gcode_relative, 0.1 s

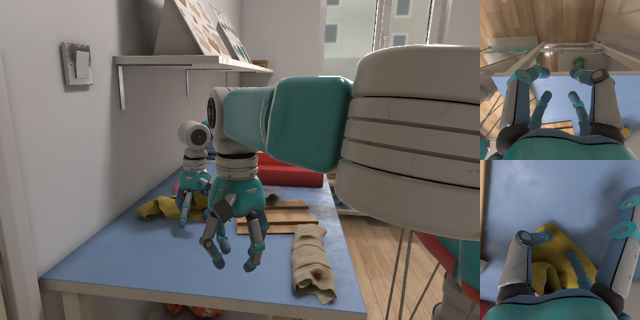R 628 -160 13, 1 1 -100, 100 -8 1, 34, tips 0 -23 123, 96 0 108, 0 24 123, -94 0 110. L 468 197 110, 0 0 -100, 74 67 0, 44, tips 0 29 123, 29 0 123, 0 -29 123, -29 0 123. Base. Camera 405 646 371, 12 -96 -24, -99 -13 0

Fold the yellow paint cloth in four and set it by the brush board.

T1 G91 G1 X-2.4 Y7.2 Z-2.3 A0.0 B0.0 C0.0 S33.9
T2 G91 G1 X0.0 Y0.0 Z0.0 A0.0 B0.0 C0.0 S44.3
